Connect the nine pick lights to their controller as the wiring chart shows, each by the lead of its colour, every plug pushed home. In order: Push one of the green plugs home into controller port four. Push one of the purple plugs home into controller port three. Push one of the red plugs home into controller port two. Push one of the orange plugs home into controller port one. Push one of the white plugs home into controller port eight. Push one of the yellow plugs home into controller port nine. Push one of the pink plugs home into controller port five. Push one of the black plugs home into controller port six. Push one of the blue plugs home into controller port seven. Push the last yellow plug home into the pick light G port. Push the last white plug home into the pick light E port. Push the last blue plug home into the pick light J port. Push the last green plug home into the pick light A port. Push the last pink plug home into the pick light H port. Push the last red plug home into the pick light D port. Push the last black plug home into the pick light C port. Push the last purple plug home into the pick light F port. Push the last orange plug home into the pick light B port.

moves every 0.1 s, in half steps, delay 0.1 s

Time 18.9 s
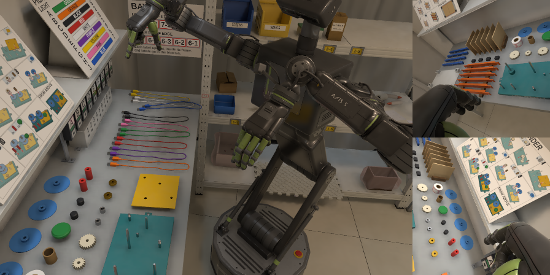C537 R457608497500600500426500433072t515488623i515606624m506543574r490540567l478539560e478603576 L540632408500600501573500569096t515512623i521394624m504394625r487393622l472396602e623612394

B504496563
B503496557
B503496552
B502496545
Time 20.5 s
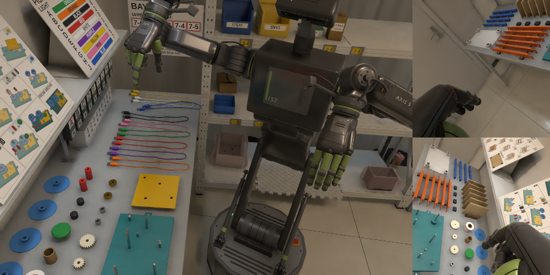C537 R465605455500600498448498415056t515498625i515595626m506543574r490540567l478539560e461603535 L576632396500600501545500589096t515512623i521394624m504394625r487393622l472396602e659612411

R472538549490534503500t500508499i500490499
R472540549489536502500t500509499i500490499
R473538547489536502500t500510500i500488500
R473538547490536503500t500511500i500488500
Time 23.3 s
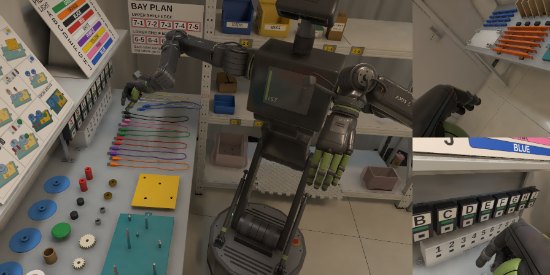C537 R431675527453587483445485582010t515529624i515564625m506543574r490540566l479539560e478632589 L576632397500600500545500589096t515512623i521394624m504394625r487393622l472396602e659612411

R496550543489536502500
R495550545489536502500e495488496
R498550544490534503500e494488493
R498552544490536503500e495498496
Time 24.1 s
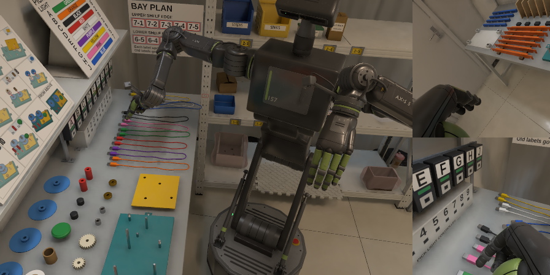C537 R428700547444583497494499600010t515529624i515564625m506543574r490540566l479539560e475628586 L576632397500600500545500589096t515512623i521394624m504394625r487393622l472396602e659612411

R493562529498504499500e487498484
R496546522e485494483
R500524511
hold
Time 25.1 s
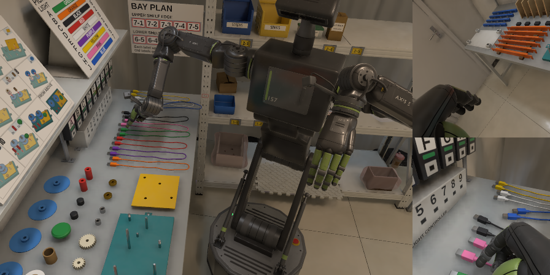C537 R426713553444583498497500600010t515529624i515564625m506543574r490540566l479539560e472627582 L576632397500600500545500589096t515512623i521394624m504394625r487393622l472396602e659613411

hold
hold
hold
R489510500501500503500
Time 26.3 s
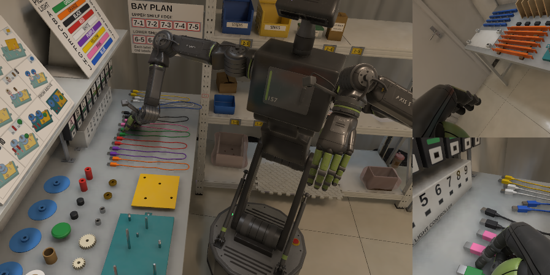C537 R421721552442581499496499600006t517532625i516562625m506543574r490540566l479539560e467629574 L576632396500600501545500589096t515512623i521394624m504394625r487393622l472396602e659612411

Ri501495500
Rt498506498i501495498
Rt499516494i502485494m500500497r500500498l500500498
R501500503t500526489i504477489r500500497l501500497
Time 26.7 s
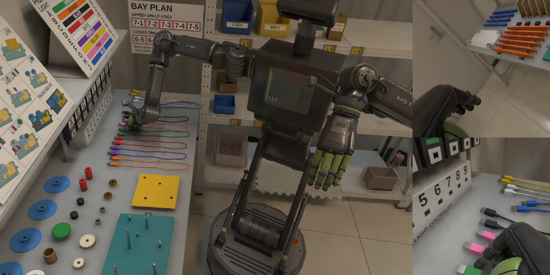C537 R422721552442581499496499600003t518533626i516559626m506543574r490540566l479539560e467629574 L576632396500600501545500589096t515512623i521394624m504394625r487393622l472396602e659613411

R507474503501502498500t500528488i504476489m500500497
R507446505i505475489m500500497r500500497l501501497
R482430514500504500500t500520493i503482493m500500497r500500497
R451434522498506499500t501521492i503479491m500500497r500500497l500500498
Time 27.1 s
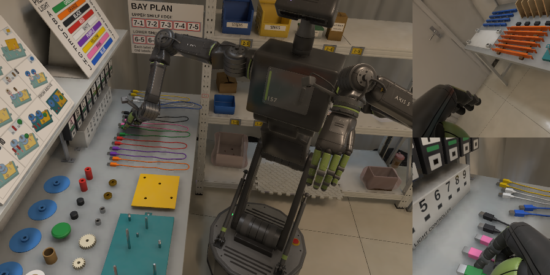C537 R422716553443582499497499600000t517536624i516558625m506544570r490540563l479540556e470628579 L575632397500600501545500589096t515512623i521394624m504394625r487393622l472396602e659613411

R429470522498506499500t501519493i503481492m500500497r500500497l500500498
R422506519500504500500t500512496i502488496m500500497l500500498
R435518513500504500500t501515495i503485495m500500497r500501497l500501498
R455516506t501518493i503483493m500500497l500501498
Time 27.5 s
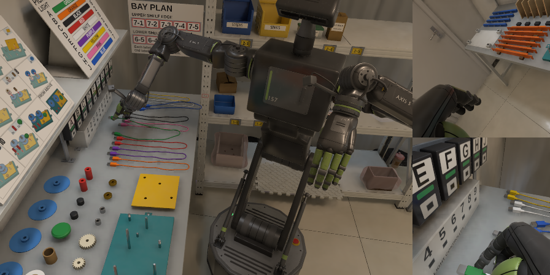C537 R408709558443582501501500600001t516535624i516559625m506544567r491540559l479540553e471627580 L576632397500600500545500589096t515512623i521394624m504394625r487393622l472396602e659612411

R478506502t502520492i504480491
Rt502523491i504477490m500501498r499501499l500501499
Rt501515495i501484494l500501499
Rt501512496i499488495r499501499
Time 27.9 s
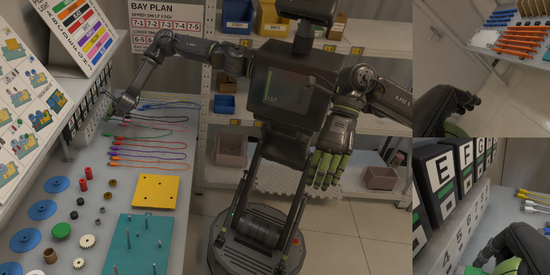C537 R401712558444583502503500600001t516536624i518558625m506544563r490541557l478541551e468628576 L576632397500600501545500589096t515512623i521394624m504394625r487393622l472396602e659613411

Ri502488496r500502499
hold
R499500497502504501500
R495504491506510502500
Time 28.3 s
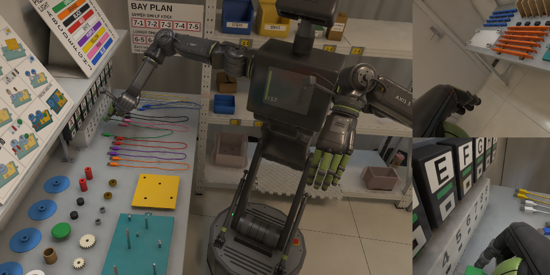C537 R402712558443582502503500600002t516535624i516559625m506545563r490543556l478542551e468628576 L576632397500600500545500589096t515512623i521394624m504394625r487393622l472396602e659613411

R491504490506510502500
R490500494504504501500
R492498499
R499496502
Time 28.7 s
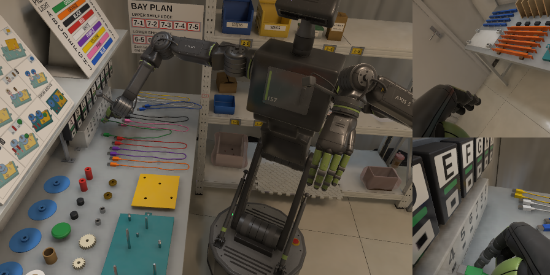C537 R399713557443582508508496600002t516535624i516559626m506545563r490543556l478542551e465630570 L576632396500600501545500589096t515512623i521394624m504394625r487393622l472396602e659613411

hold
Rt502512496
hold
R500496500500502500500
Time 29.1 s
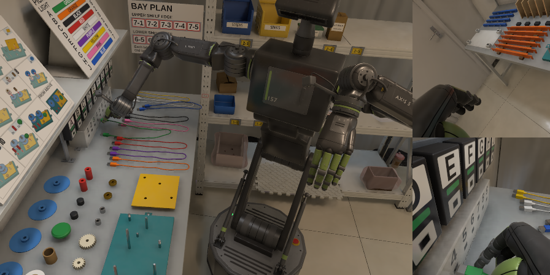C537 R399713557443582508508496600002t516535624i516559626m506545563r490543556l478542551e465630570 L576632397500600500545500589096t515512623i521394624m504394625r487393622l472396602e659613411

R498494499498504499500
R496494499498504499500
R496496500
R493498502
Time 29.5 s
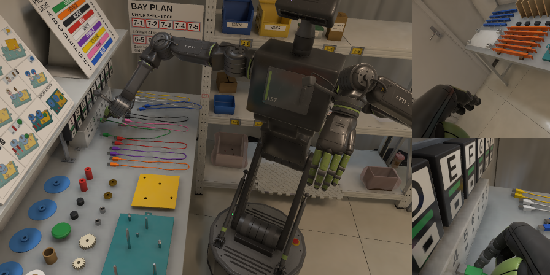C537 R398713557443582508510497599002t517535624i516559625m506545563r490543556l478542551e465630570 L576632397500600500545500589096t515512623i521394624m504394625r487393622l472396602e659613411

R489496502
R489496500t503513496i502486495
Rt504515495i503483494
R497498501500500500500t504518493i503480492
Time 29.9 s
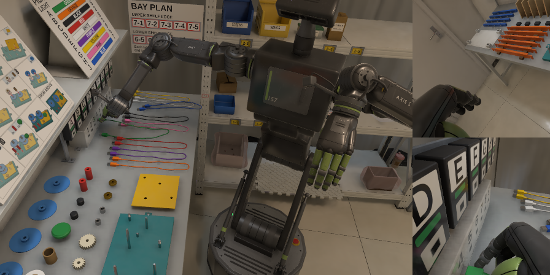C537 R396712557444582508510497599002t516536624i516559625m506545563r490543556l478542551e465630568 L576632397500600500545500589096t515512623i521394624m504394625r487393622l472396602e659613411

Rt504521492i504478491
Rt504523491i504476490
Rt505530486i504468483
R490496503t504531485i500467481
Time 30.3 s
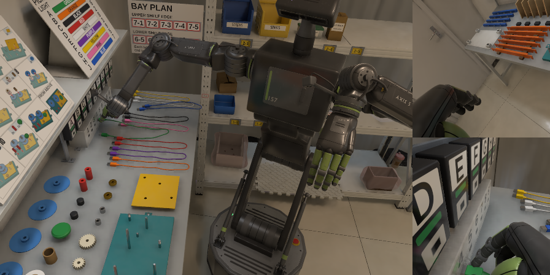C537 R397713557444583509511497599001t517536624i522559626m506545563r490543556l478542551e465630568 L576632397500600500545500589096t515512623i521394624m504394625r487393622l472396602e659612411

R492496503t503516494i500482493
R500496504t502500500i504498500
R505496504t503498500i505502500
R505496504t502497500i503503500
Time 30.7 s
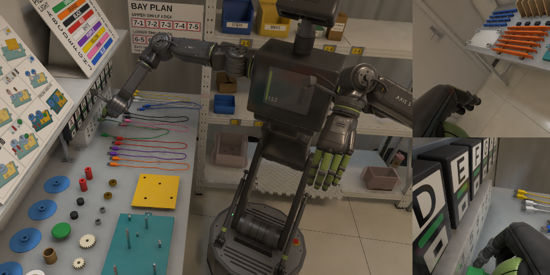C537 R396712557444582508510497599002t515535624i519559626m506545563r490543556l478542551e465630568 L576632397500600501545500589096t515512623i521394624m504394625r487393622l472396602e659612411

R512498503
R525500501503500499500m500500501
R526500499r500499501l500500501
hold
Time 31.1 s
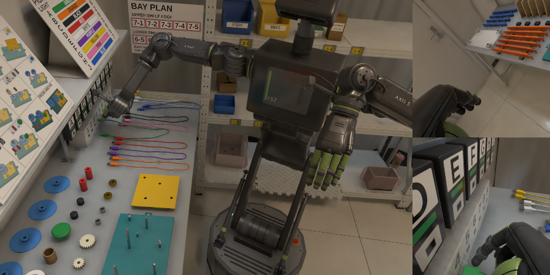C537 R398713558444582509510496599006t517532624i522562626m506545563r490543556l478542551e465630570 L576632397500600500545500589096t515512623i521394624m504394625r487393622l472396602e659613411

Rt499499500i497500500m500499504r500499504l501498502
R502498501500502500500t498499500i496501500m500500506l500499502
R502498501i495500499m500500506r500497504l500498505
Rm500500506r500499506l500499503
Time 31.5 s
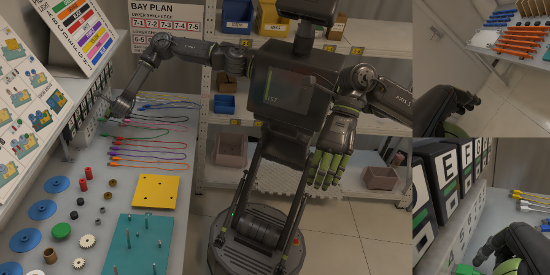C537 R400713557444583509511496599006t516532624i520563626m506544567r490542559l478541553e465630570 L576632397500600500545500589096t515512623i521394624m504394625r487393622l472396602e659613411

Ri497500500m500499504
R500498500i499500500m500500502l501500502
Rt499504500i499496500m500500502r500500502l501499504
Ri500495500
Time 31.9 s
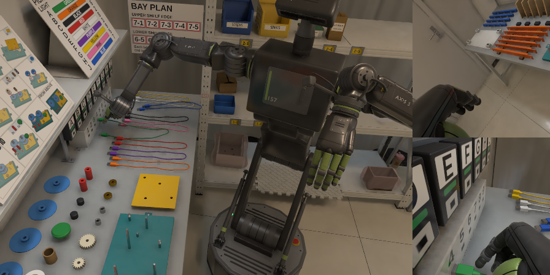C537 R399713557444582510511496599007t516532624i516563625m507544573r490541565l478540556e465630570 L576632397500600500545500589096t515512623i521394624m504394625r487393622l472396602e659613411

R503498499t500504500
Rt500504500i501495500
Rt501508498i502491497m500500499r500500499l500501499
R502496501t502514495i503485494m500500497r500500497l501500497
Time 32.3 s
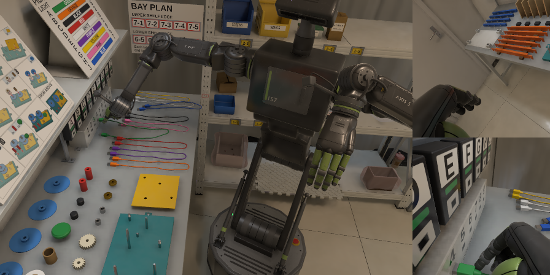C537 R399713557444583510511496599001t515535624i516559626m507544574r490540566l479539560e465630569 L576632397500600500545500589096t515512623i521394624m504394625r487393622l472396602e659613411

R496496499l501500497
R485498494t502515494i502485494m500500497r500500497l501500497
R478498489t503519492i503480491m500500497r500500497l500500497
R474498490t504522491i504477489m500500497r500500497
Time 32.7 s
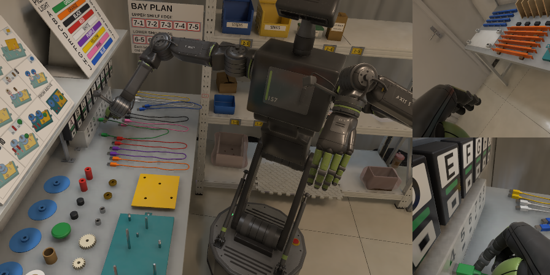C537 R399713557445583510511496599000t514539623i516556625m507544571r490540563l479539556e465630568 L576632397500600500545500589096t515512623i521394624m504394625r487393622l472396602e659612411

R474498490t504524489i505473487m500500497r500500497l500500498
Rt505526487i505470484m500500497r500500497l500501498
Rt505527486i506468483m500500497
R481500493m500500497r500501498l500501498
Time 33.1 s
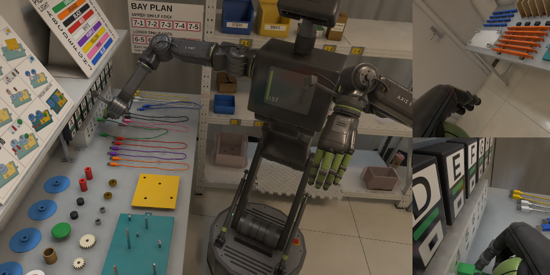C537 R398713557445583511512495599000t513541622i516557625m507544567r491540559l479539553e464631566 L577632397499600500545500589096t515512623i521394624m504394625r487393622l472396602e659612411

R481500493499496504500m500500497
hold
Rt506527487m500501498r499501499l500501499
R487498495t505524488i506470485m500501500r499501500l500501500
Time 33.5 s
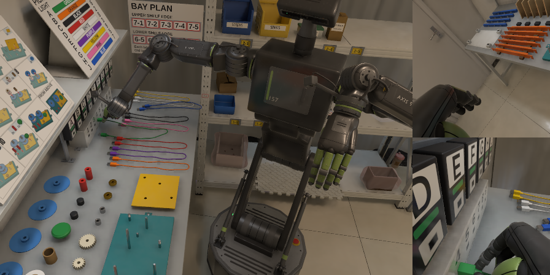C537 R398713557445583511512495599000t513542622i516558625m507544564r491541557l479540551e464631566 L577631397499600500545500589096t515512623i521394624m504394625r487393622l472396602e659612411

R496496500t504510496i503484493m500500503r500500503l500500503
R503496503t502493501i500501499m500498506r500501505l501498507
R505496504t501488502i499507500m500499506r500499506l500499505
R507492503t501488502i499508501r500500504
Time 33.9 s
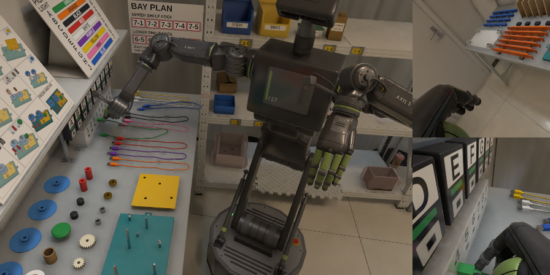C537 R398713557444582510511496599000t514539623i516558625m507544567r490541560l479540555e464630568 L576632397500600500545500589096t515512623i521394624m504394625r487393622l472396602e659612411

R512490503t501491501i499508501m499500502l500500502
R519482501t501497500i500503500m499500502r500500502
R522468500t500501500i500499500m500500502
R527460498t500501500m500500502l500500501
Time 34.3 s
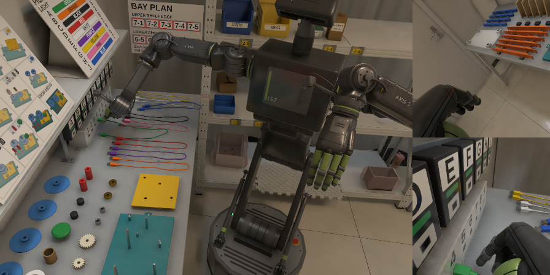C537 R400711557444582509511496599012t515527624i515566626m506544571r490541564l478540558e466629571 L576632396500600501545500589096t515512623i521394624m504394625r487393622l472396602e659613411

R533460487i500499500m500500502r500499501
R537470467498498499500m500500502
R540488441498496499500
R541500422498496499500
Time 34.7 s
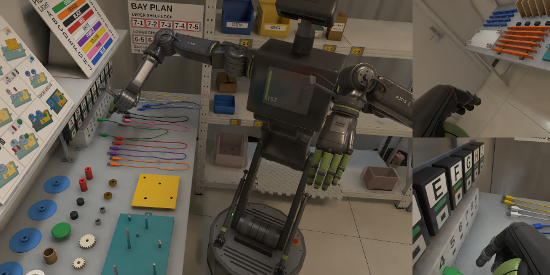C537 R406704554444582508510497599011t515529624i515565626m506544573r490540566l478540559e468628576 L576632397500600500545500589096t515512623i521394624m504394625r487393622l472396602e659613411

R542504415498496499500
R541506417
R542506415498496499500
R540510421
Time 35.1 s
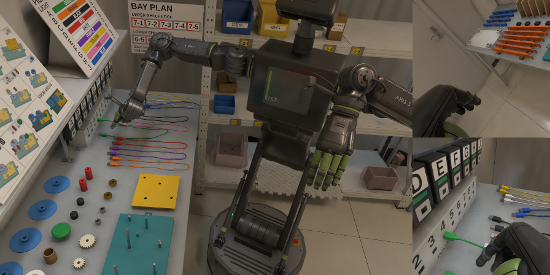C537 R415705535444583506507498600011t515529624i515565626m506544574r490540566l478540559e464630566 L576632396500600501545500589096t515512623i521394624m504394625r487393622l472396602e659613411

R536518430497498501500e480506441
R529528447497498501500
R518530464498498499500
R512524481498498499500
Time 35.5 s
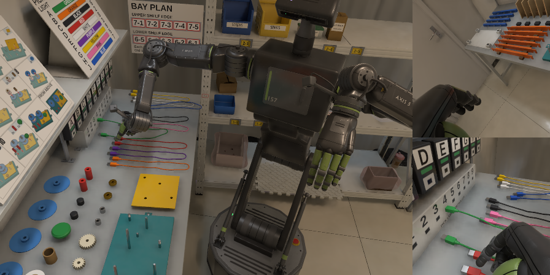C537 R422709520444582503505499600011t515529624i515565626m506544574r490540566l478540559e460632554 L576632397500600500545500589096t515512623i521394624m504394625r487393622l472396602e659612411

R507510494
hold
hold
hold
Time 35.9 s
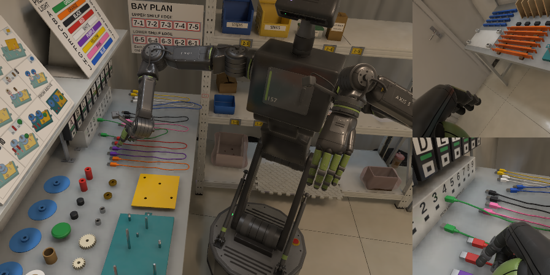C537 R424713517444583502504500600011t515529624i515565626m506544574r490540566l478540559e459633551 L576632397500600500545500589096t515512623i521394624m504394625r487393622l472396602e659612411

R497516503502498501500
R491534505503498503500
R493538506
R495530502
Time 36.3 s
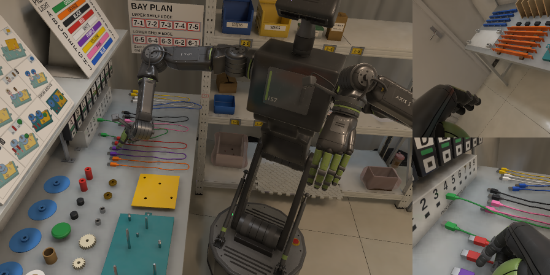C537 R423717518443582503503499600011t515529624i515565626m506544574r490540566l478540559e459635548 L576632397500600500545500589096t515512623i521394624m504394625r487393622l472396602e659612411

R489516502
R484502502t500505500i500495500
R489502502
Rt499504500i501494500
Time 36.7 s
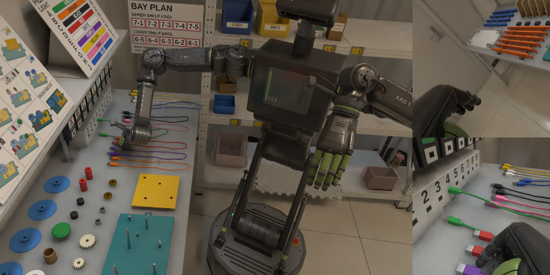C537 R420721518443582503503499600009t516530624i515564626m506544574r490540566l478540559e459637546 L576632397500600501545500589096t515512623i521394624m504394625r487393622l472396602e659612411

Rt499504500i501494500
R502504501t499505500i501494500
Rt499506498i501494498
Rt500515494i502484493m500500497r500500498l501500498
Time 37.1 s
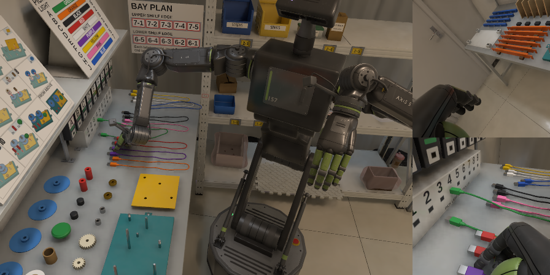C537 R419721518442582503503499600003t517533625i516559627m506544574r490540566l478540559e459637546 L576632396500600500545500589096t515512623i521394624m504394625r487393622l472396602e659612411

R501500503t501525489i504475488r500500497
R507476505t501526489i504475488m500500497r500500497l501500497
R512448509t501527489i505475488m500500497r500500497
R506430524t501519493i503482492m500500497r500500497l501500498
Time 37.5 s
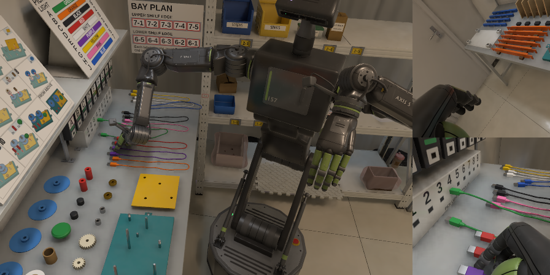C537 R420720518443582503503499600001t516535624i517557625m506544571r490540563l479540557e459636547 L576632396500600501545500589096t515512623i521394624m504394625r487393622l472396602e659613411

R493426545500502500500t502516495i502485494m500500497r500500497l500500498
R479440565t502519493i502482492m500500497r500500497l500500498
R469462578t503521492i501479491m500500497l500500498
R463492584t503519493i502481492m500500497r500501497l500501498
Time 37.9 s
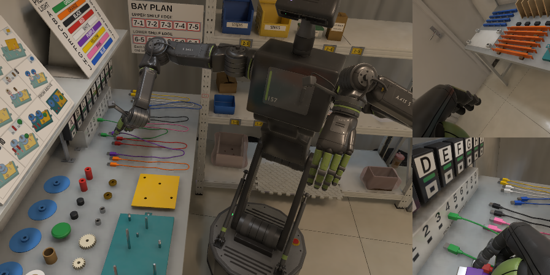C537 R418706527443582503504499600001t515534624i518558625m506544567r490540560l479540554e462631562 L576632397500600500545500589096t515512623i521394624m504394625r487393622l472396602e659612411

R459516583500502500500t502512496i500489496m500500497l500501498
R456528569t503513496i500487495m500501498
R454530551t503516495i501484494m500501498r499501499l500501499
R459522527t503519493i502482492
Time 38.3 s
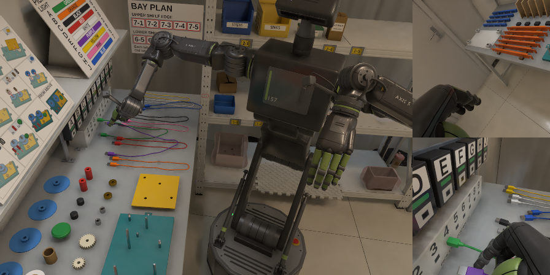C537 R408708545444582504505499600002t516534624i517558625m507544564r490541557l478541552e466629571 L576632397500600500545500589096t515512623i521394624m504394625r487393622l472396602e659613411

R466514510t503522492i503479491r500502499
R482506502498502499500t503524490i504477490
Rt503522491i504479491
R504496501499500502500t502519493i502482493
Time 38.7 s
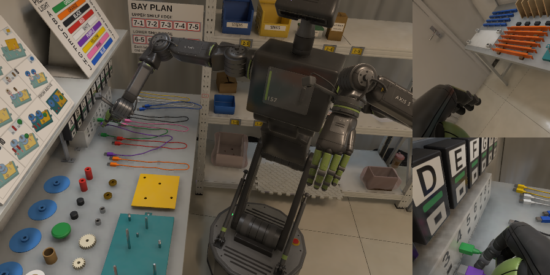C537 R401712548444583504505499600002t517535624i517558625m507545562r490542556l478542551e464630568 L576632396500600501545500589096t515512623i521394624m504394625r487393622l472396602e659613411

Rt501511497i500488496r499501499
hold
hold
R495500496509498499500
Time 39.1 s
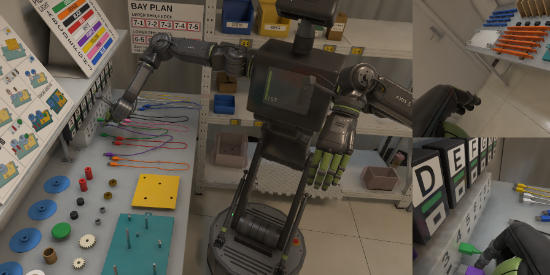C537 R401712548443582503505500600002t517534624i516558626m507545562r490543556l478542551e465630568 L576632397500600500545500589096t515512623i521394624m504394625r487393622l472396602e659613411

R490502494516496498500
R490502494511496498500
R492498499
hold
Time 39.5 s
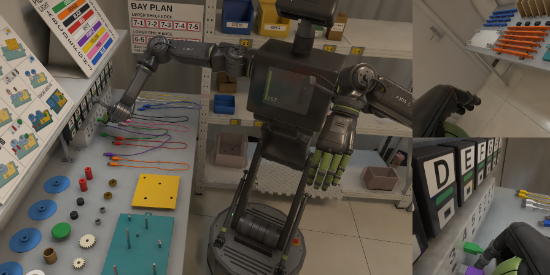C537 R399713547444583508503492600002t517534624i516558626m507545562r490543555l478542551e463631564 L576632396500600500545500589096t515512623i521394624m504394625r487393622l472396602e659613411

R501496503
hold
hold
R500496500497500501500
